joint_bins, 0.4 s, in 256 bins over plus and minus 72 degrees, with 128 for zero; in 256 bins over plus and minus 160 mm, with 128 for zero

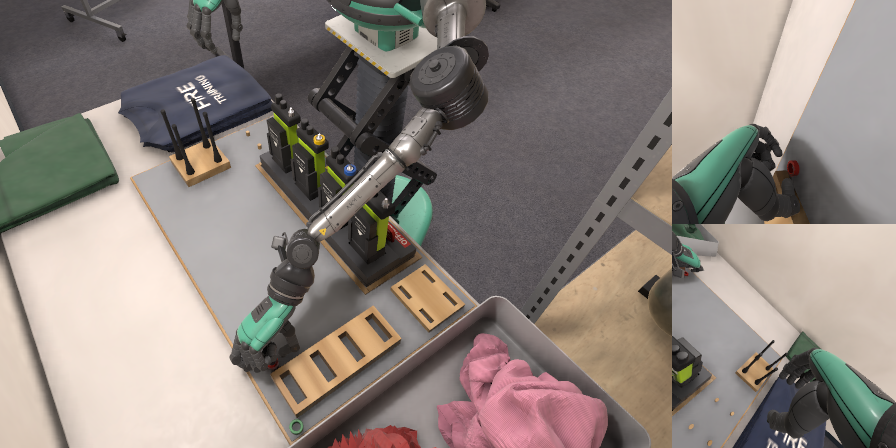R joints 102 45 -85 135 65 -87 80, 384 -45 274, 0 0 -100, 98 18 0, 47, tips 15 16 124, 21 78 126, 4 77 125, -13 77 122, -28 80 109. L joints 87 54 -118 59 56 -23 23, 625 520 26, 8 47 -88, -99 16 0, 20, tips 17 -22 106, 17 -71 108, 6 -43 74, -10 -40 66, -22 -39 60. Torso joints 289. Base. Camera 698 825 786, -35 -51 -79, -82 57 0

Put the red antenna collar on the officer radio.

128 128 128 128 128 128 128 124 128 128 128 128 128 128 128 128 128 128 128 128 128 128 128 127 127 128 126 129 129 127 52 128 128 128 128 128 128 128 128 128 128 128 128 128 128 128 128 128 128 128
